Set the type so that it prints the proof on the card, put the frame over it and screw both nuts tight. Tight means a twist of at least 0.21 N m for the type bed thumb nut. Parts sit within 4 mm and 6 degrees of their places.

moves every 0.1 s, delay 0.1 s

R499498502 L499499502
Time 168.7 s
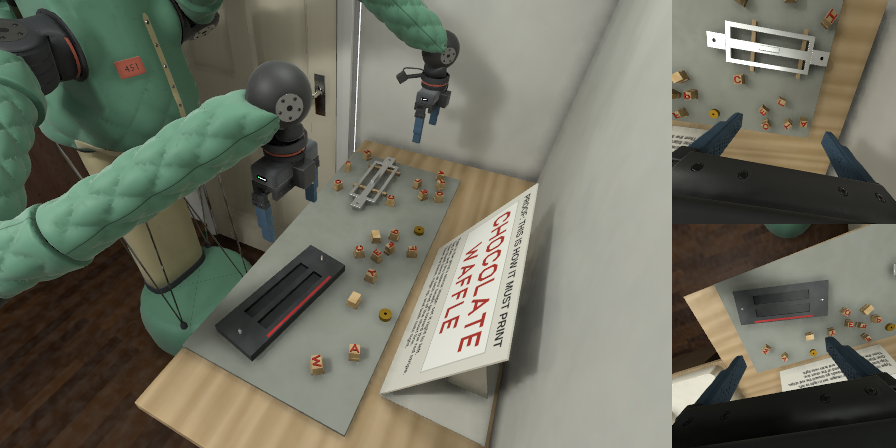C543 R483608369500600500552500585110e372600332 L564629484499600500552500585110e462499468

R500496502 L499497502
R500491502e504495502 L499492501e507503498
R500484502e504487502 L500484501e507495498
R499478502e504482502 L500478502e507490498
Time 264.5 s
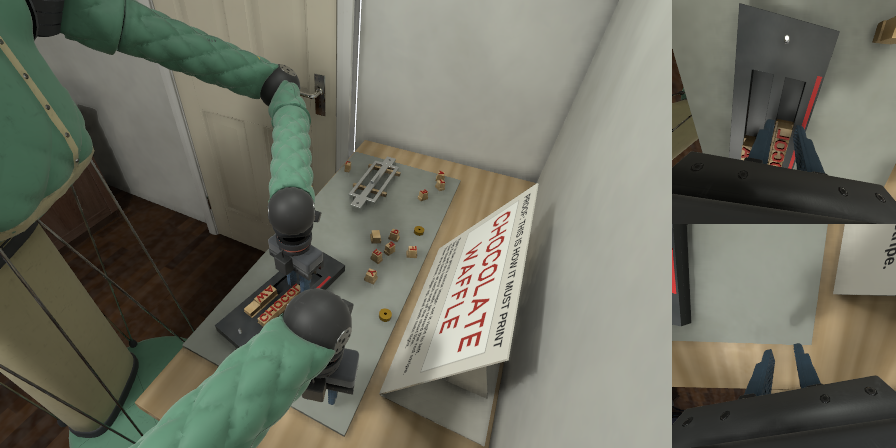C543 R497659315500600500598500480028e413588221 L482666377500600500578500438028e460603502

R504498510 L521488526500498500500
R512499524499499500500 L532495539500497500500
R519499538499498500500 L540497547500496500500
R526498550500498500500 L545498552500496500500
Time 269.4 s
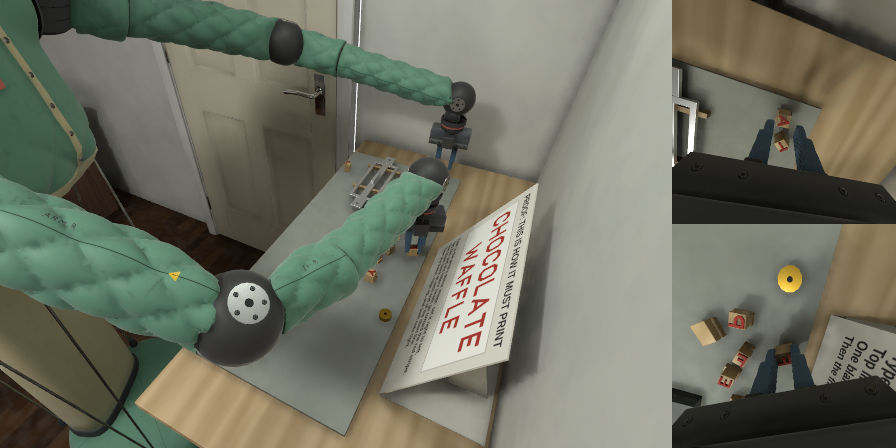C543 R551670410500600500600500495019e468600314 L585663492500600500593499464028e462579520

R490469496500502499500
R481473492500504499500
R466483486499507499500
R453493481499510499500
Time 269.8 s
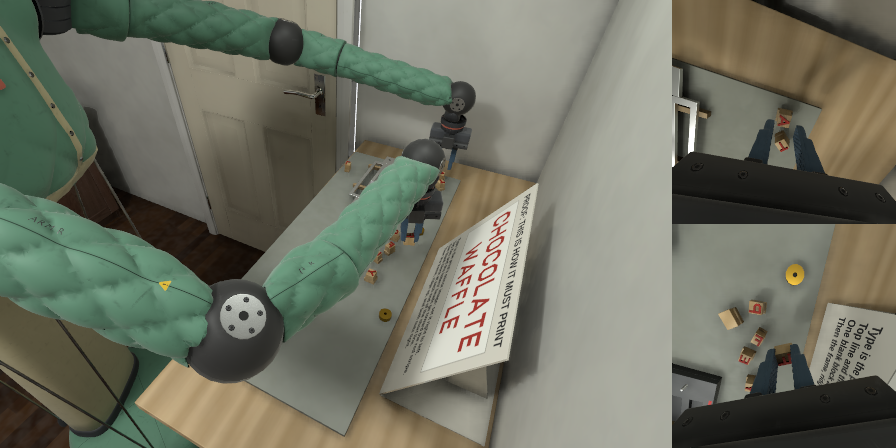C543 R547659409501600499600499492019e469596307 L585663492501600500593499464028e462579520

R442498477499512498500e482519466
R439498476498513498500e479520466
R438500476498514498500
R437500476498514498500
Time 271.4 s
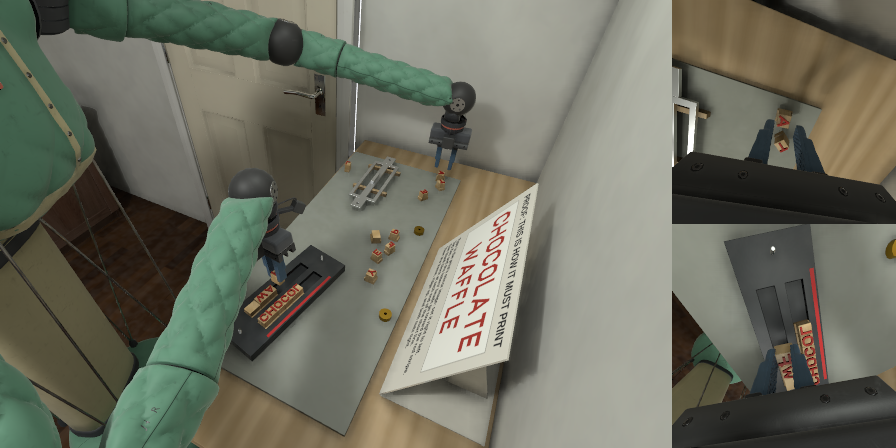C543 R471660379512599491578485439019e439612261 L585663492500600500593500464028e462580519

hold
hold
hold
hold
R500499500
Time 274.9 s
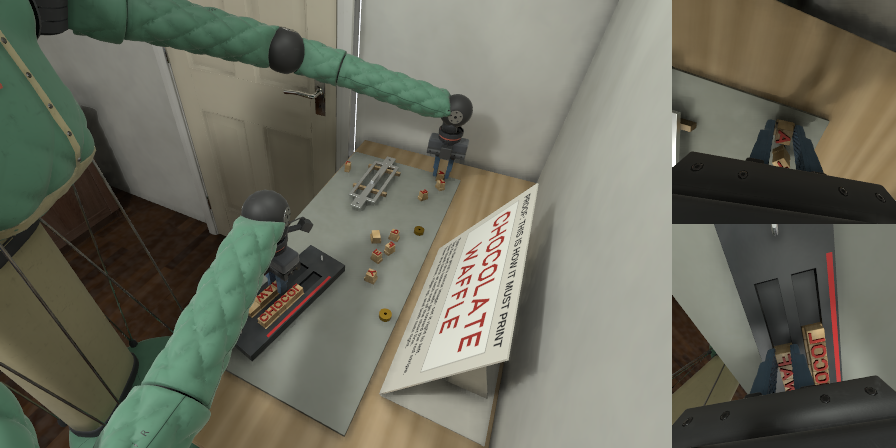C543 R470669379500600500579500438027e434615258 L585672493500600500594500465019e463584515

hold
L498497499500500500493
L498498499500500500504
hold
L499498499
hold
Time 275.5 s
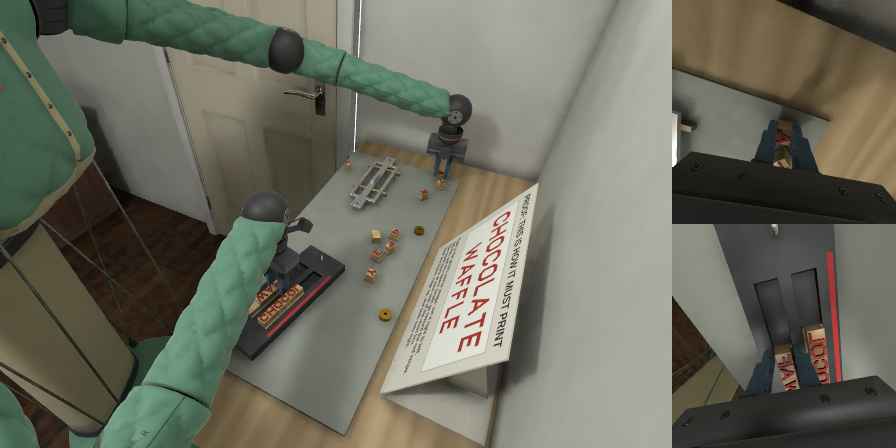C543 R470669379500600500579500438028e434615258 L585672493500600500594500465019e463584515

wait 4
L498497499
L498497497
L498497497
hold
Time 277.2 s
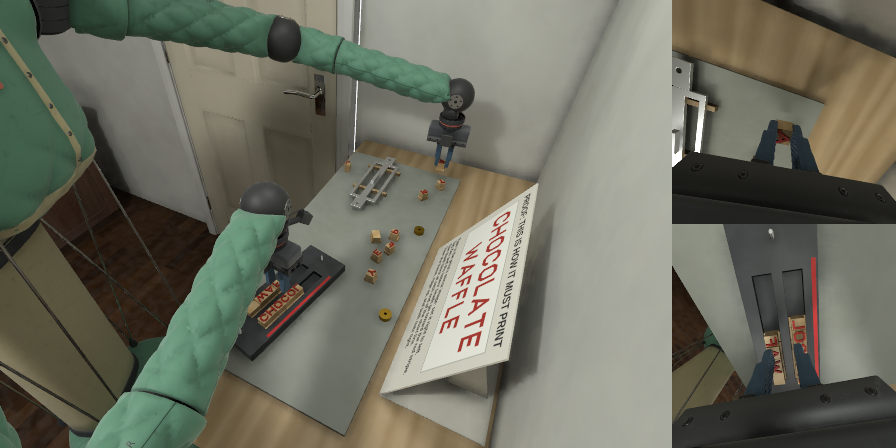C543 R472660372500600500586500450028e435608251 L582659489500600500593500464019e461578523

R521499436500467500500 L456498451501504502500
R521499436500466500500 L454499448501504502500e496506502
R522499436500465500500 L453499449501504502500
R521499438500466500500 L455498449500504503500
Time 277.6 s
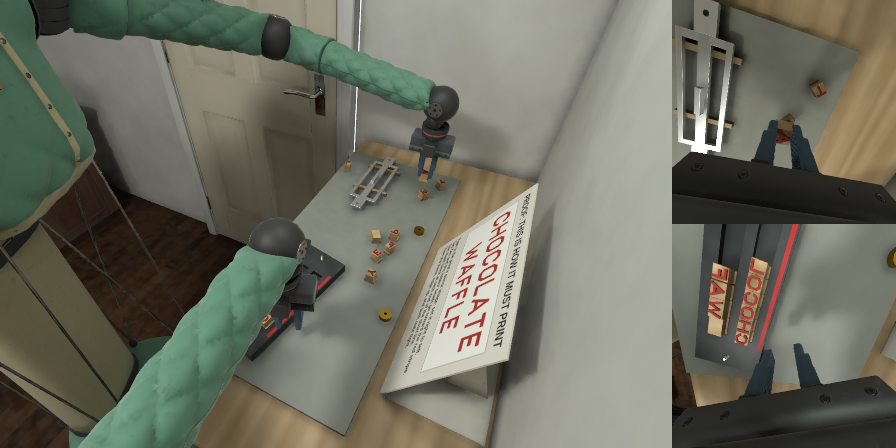C543 R481659345500600500600500496028e426592232 L564657469498600503591502459019e455579530

R520499441500469500500 L453500448500504503500
R517498450500474500500 L452500447501504502500
R511499467500482500500 L452500447501504502500e506508487
R504499485500491500500 L454499449501504503500
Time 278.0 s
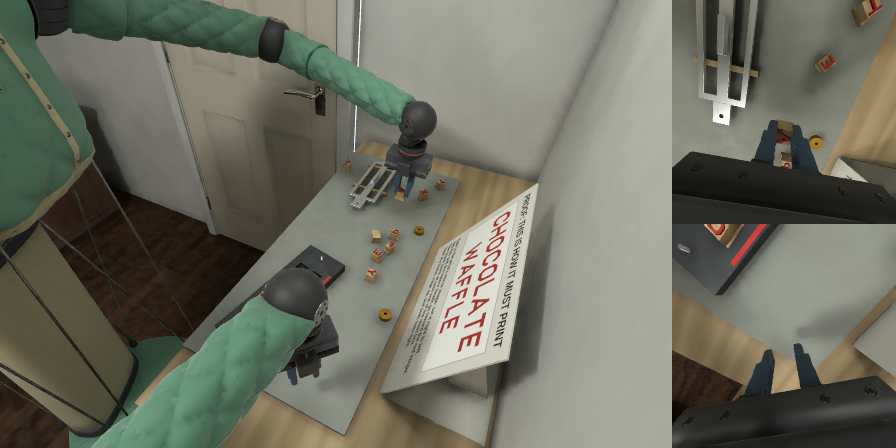C543 R490659321500600500592500540028e417581220 L545657448496600504589505454019e453582530

R501498496 L455499449500505503500
L454500450500505502500
R499498502 L453499449500504502500
L453499449501504502500
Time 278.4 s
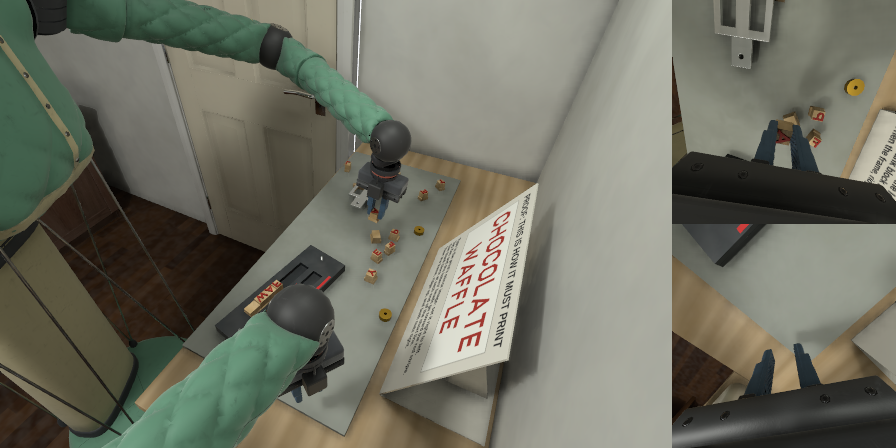C543 R491660317500600500588500547028e415579218 L525657426494600506585508448019e455586525

L455499450501504502500e514511472
R499499501 L454499449501504503500
L454498450500504503500
L453499450500504502500
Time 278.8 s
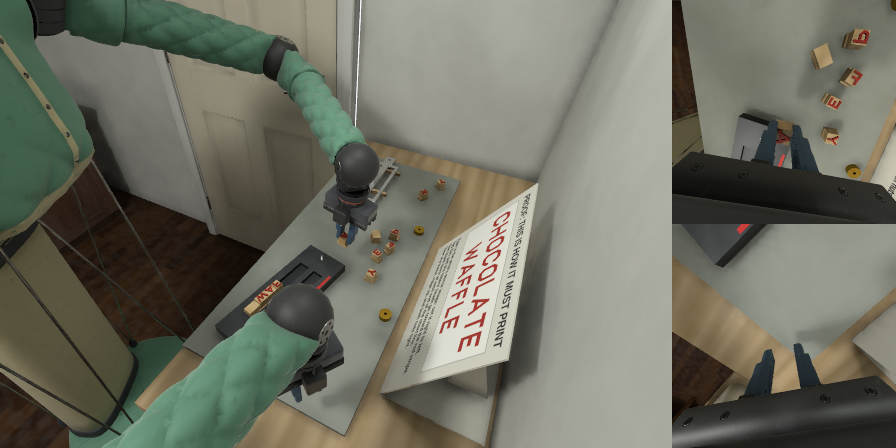C543 R491660317500600500588500547028e415579218 L506657404491599508582512443019e460590515

L458500456501503501500
L464502462501503502500
L476504475
L488505488499501501500
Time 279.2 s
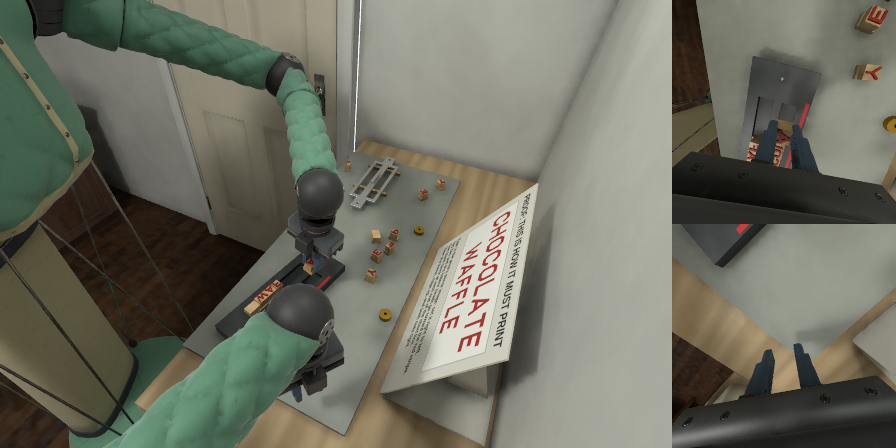C543 R491660317500600500588500547028e415579219 L488658384489599510578515439019e464597501

L495503497499501500500
L498501501
hold
hold
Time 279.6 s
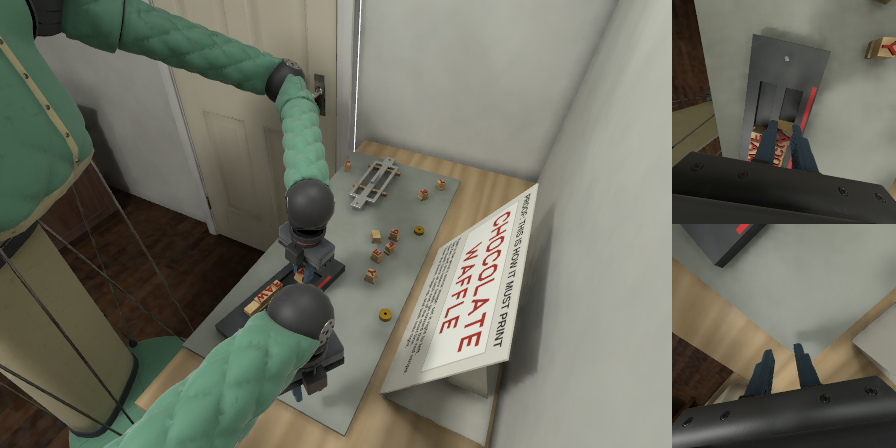C543 R491660317500600500588500547028e416579219 L485660381489599509577515438019e464599499

hold
hold
hold
R499498502 L500499503
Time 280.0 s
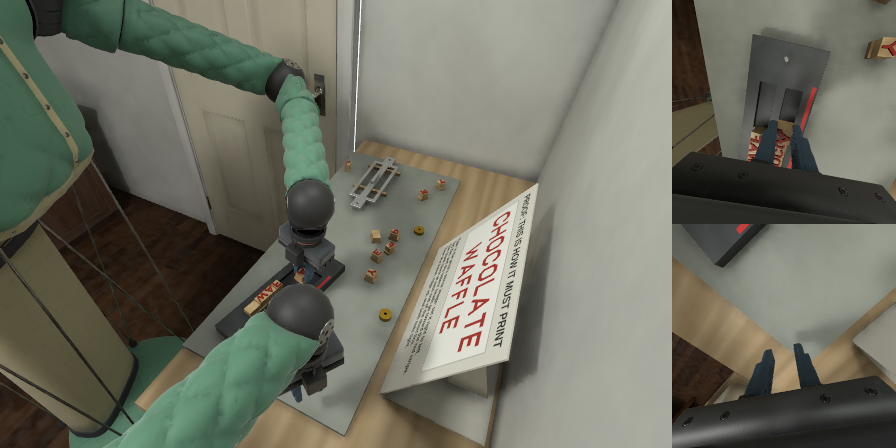C543 R491660317500600500588500547028e415579219 L485660380489599509577515438019e464599499

R499498503
hold
L499499501
hold
hold
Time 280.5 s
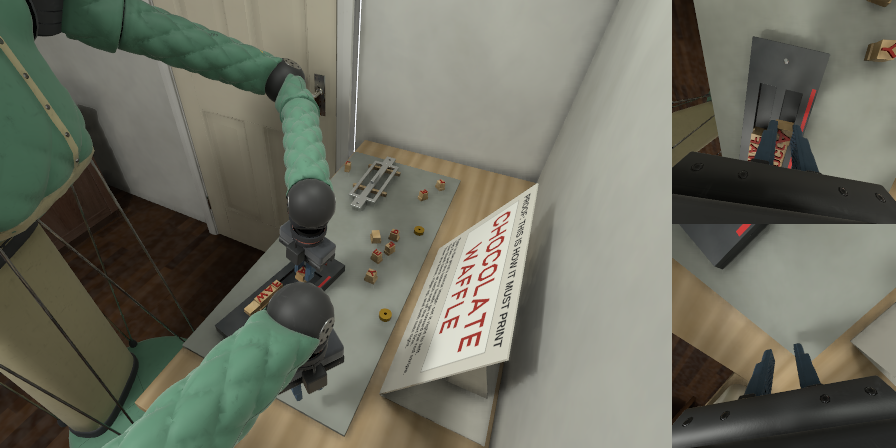C543 R491660317500600500588500547028e416579219 L485660381489599509577515438019e464599499

R499498501 L499502502
L500506503
L500510502
L500512501
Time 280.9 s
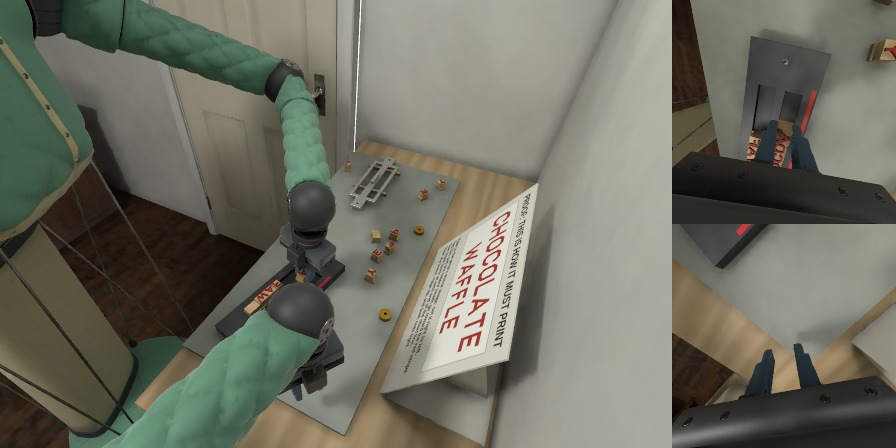C543 R491659317500600500588500547028e416579219 L485662381488599509577515438019e464599499

L499510501
L500507501
L501503499
L501501498499500499500
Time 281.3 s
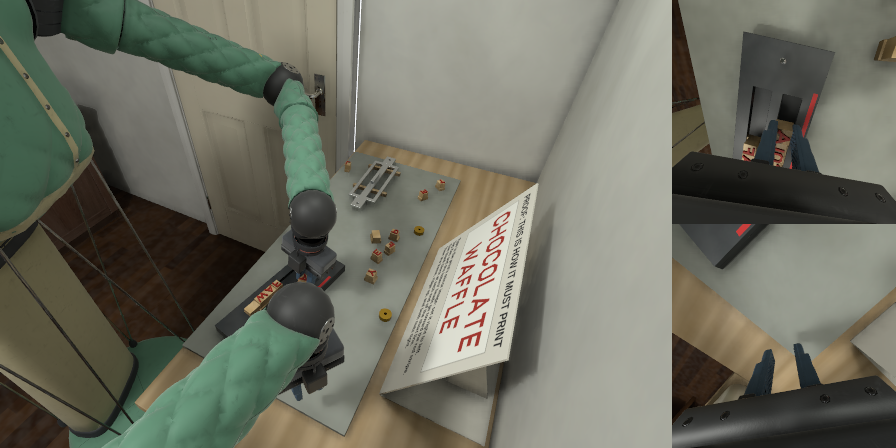C543 R491659317500600500588500547028e416579219 L486667381488599509577515438019e463601499

L499500499496500495500
L498502500493500491500
L498504500493500492500
L498505500495500494500e496502506
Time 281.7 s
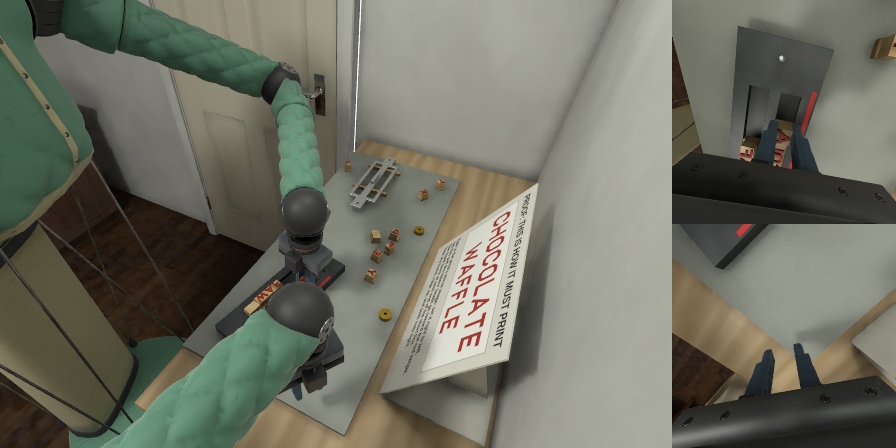C543 R491659318500600500588500547028e416579219 L485667381496600503578505438019e461602502

L498503500
hold
hold
hold
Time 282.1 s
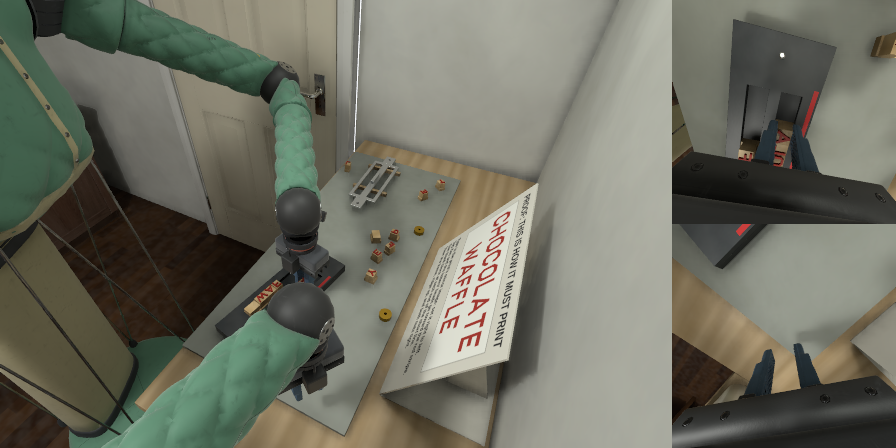C543 R491660317500600500588500547028e416579219 L485669381500600500578500438019e460603504

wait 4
L499498501500500500514
L499498501500500500509
hold
L499499501
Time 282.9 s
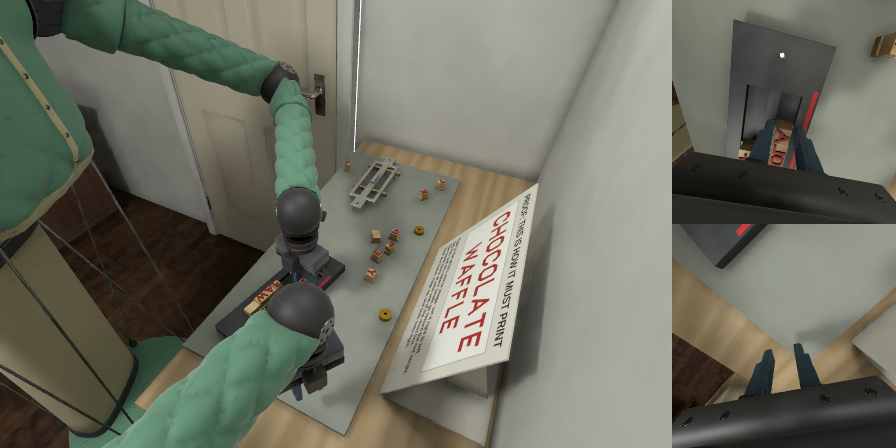C543 R491659317500600500588500547028e416579219 L485669381500600500578500438033e460602504

hold
hold
hold
L499496501
L499492501
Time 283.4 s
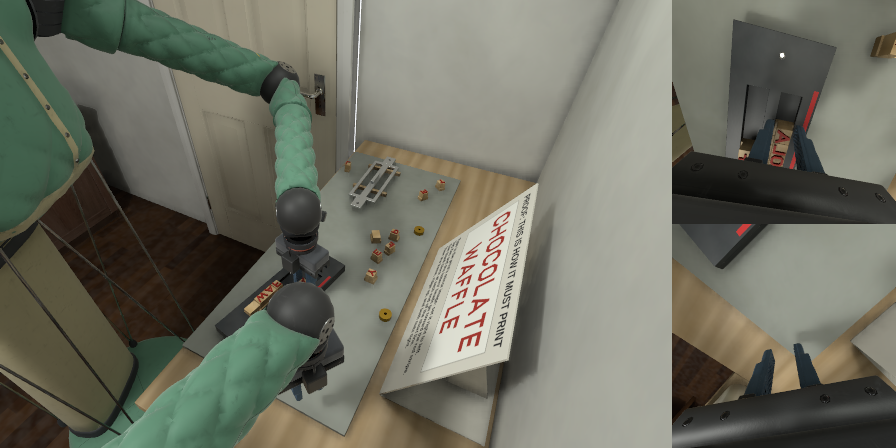C543 R491659317500600500588500547028e416579219 L485669381500600500578500438028e460602504

L500483502
L502476504
R500498503500499500500 L510479512500502500500
R502498508 L521487523500504500500
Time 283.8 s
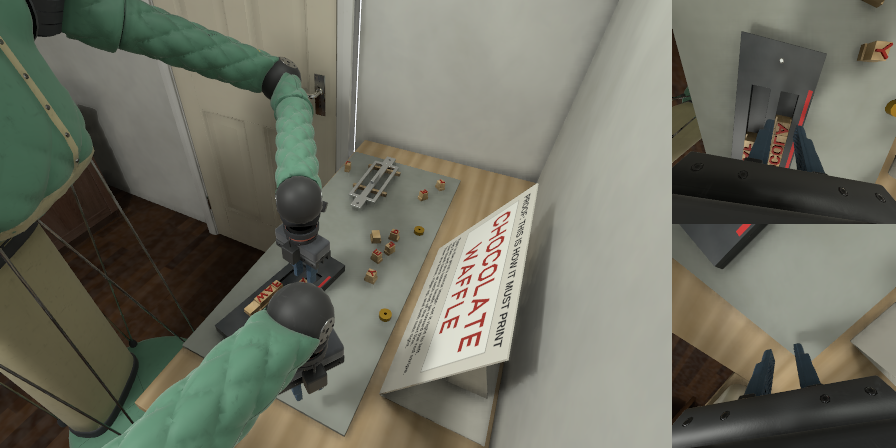C543 R491659317500600500588500547028e416579219 L486663381500600500578500438028e461600505

R508498520499499500500 L533493536500505500500
R515499534499498500500 L542497546500507500500
R521499547500497500500 L546499550500508500500
R524499555500497500500 L547499550500508500500
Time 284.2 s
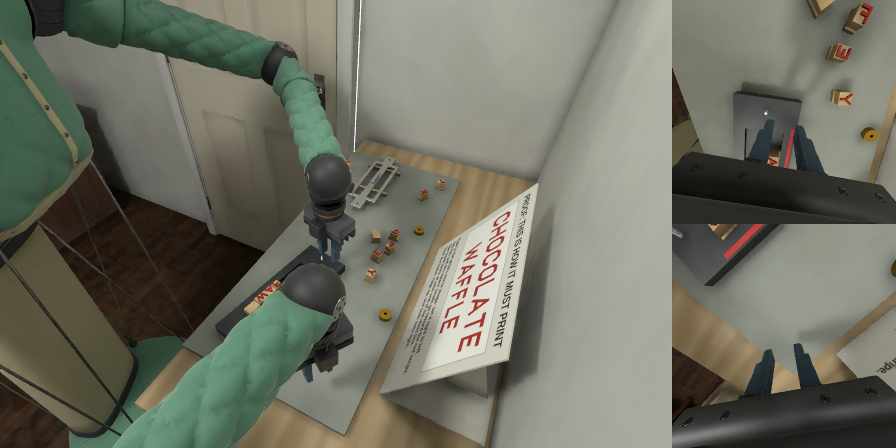C543 R496659328500600500587500549028e423582224 L501660398500600500572500431028e459593515

R525498557500497500500 L546499549500508500500
R525498559500496499500 L546498550500508499500
R525498558500496499500 L546497549500508499500e498485512
R525498559500496499500 L546498550500508500500e500486509
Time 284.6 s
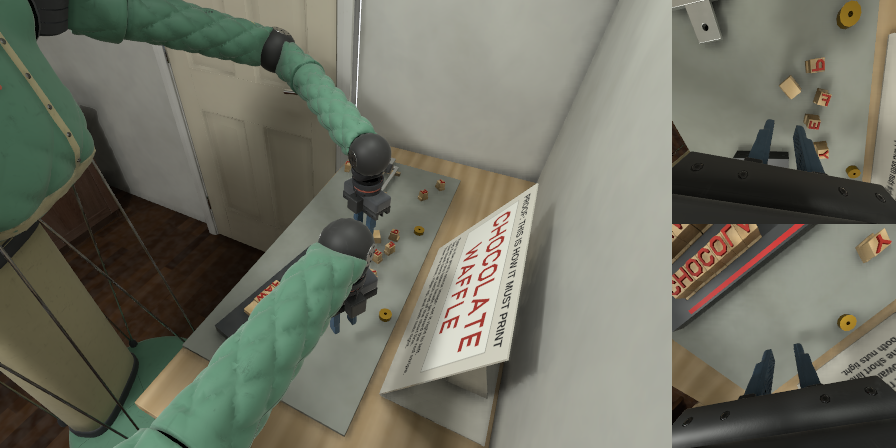C543 R508660352500600500584500554028e440588242 L522660419500600500563500422028e456586524

R525498557500496499500 L545498548500507500500e502489504
R526498558500496500500 L546498549500507499500
R526498557500497500500 L546498548500508499500
R525499558500497499500 L546498548500508499500
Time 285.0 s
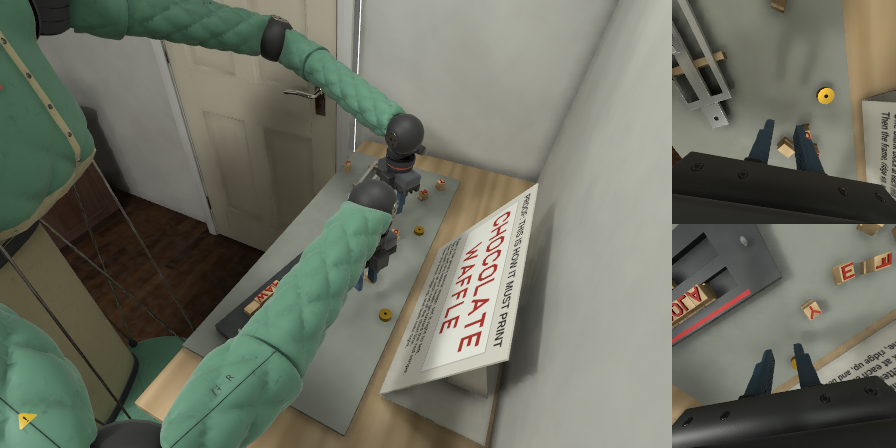C543 R518659374499600500581501558028e456591265 L540660437499600500555500417028e455580529

R525498556501496499500 L545497547500508499500
R526497557501496499500 L547497549501508499500
R523500551500497499500 L546498548501508499500
R519503543500497499500 L545498546500508499500e519496476
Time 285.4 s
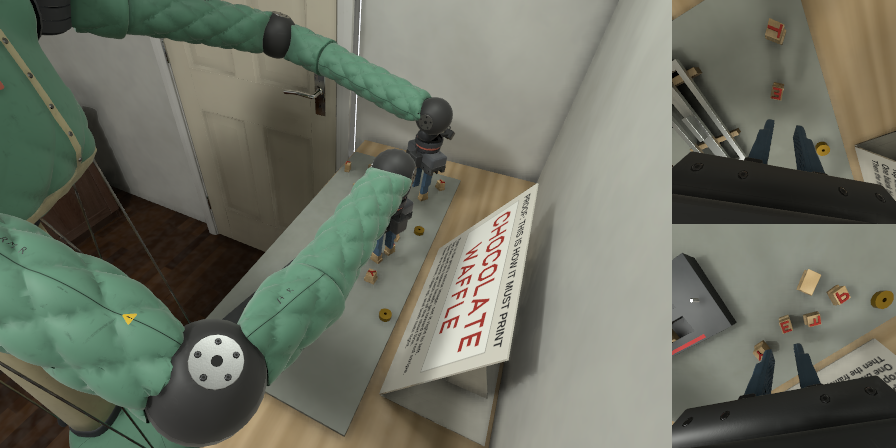C543 R531659403500600500578501563028e467591290 L564660462500600500543500410028e457578528

R513504528 L541499542500507499500
R506505514 L537500537501506499500
L525504525501504500500
R499500498 L512505512501502499500
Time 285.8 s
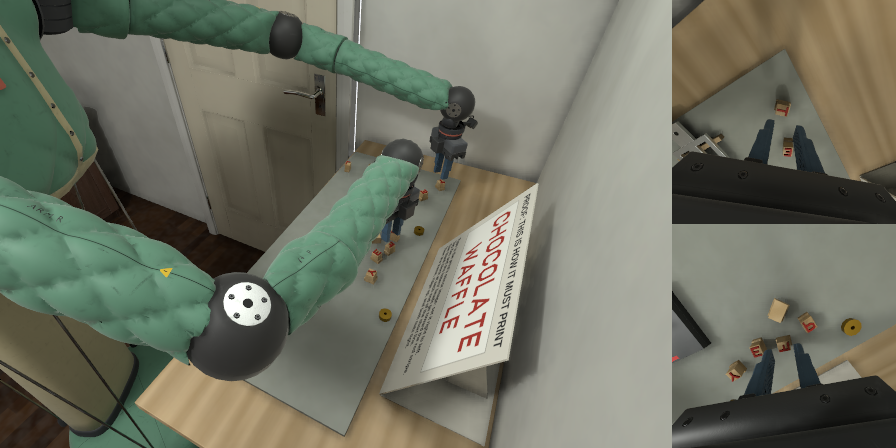C543 R536662414500600499576501564028e471591305 L581661480499600499534499406028e462575521

L503504503501501499500
hold
hold
hold
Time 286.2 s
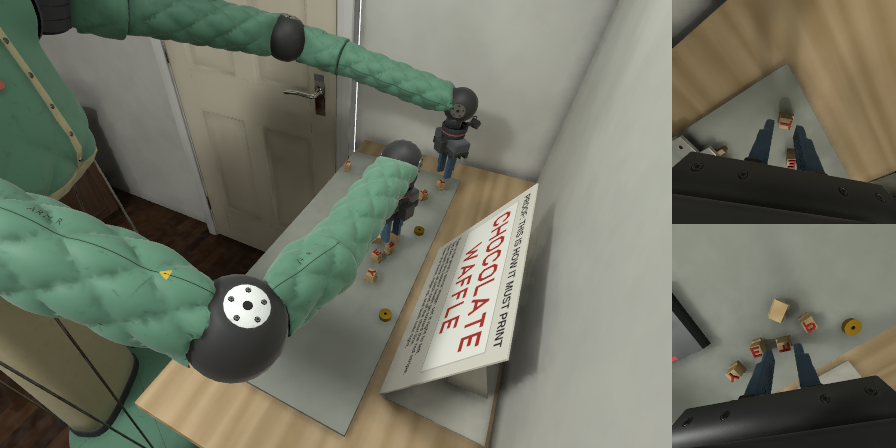C543 R536662414500600500576500564028e471591305 L583663482500600500532500405028e464576519

hold
hold
hold
hold
